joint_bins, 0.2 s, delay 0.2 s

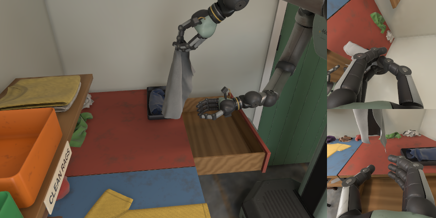R joints -2 18 -50 102 47 -17 100, 568 -92 903, 98 4 -20, 4 -100 0, 30, tips 0 -25 145, 23 24 146, 0 23 146, -23 23 146. L joints 105 21 -87 96 -65 -22 -65, 680 -37 1242, 68 -31 -66, 40 -60 69, 0, tips 0 2 142, 23 3 143, 0 -14 149, -23 2 143. Torso joints 815. Base. Camera 797 797 1511, -5 -84 -54, -100 8 -3

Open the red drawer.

132 124 130 122 128 129 128 61 128 128 128 128 128 128 128 128 128 128 128 128 128 128 128 128 128 128 128 0 128 128 128 128 128 128 128 128 128 128 128 128 128 128 128 128
